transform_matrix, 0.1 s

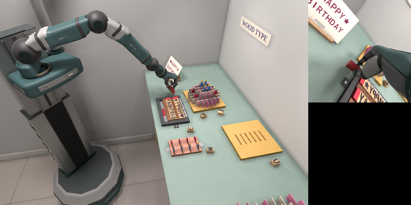R 463 562 63, 7 0 -100, 54 84 4, 4, tips 15 32 124, 16 58 126, 7 44 65. Base. Camera 1028 -271 824, -49 57 -66, 78 62 -5
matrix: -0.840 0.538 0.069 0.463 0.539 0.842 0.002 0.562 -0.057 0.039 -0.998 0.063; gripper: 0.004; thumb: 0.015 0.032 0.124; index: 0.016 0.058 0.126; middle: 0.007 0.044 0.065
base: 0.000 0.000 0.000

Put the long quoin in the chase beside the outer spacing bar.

matrix: -0.838 0.541 0.068 0.466 0.542 0.840 -0.003 0.557 -0.059 0.034 -0.998 0.064; gripper: 0.000; thumb: 0.017 0.050 0.118; index: 0.019 0.039 0.118; middle: 0.007 0.045 0.063
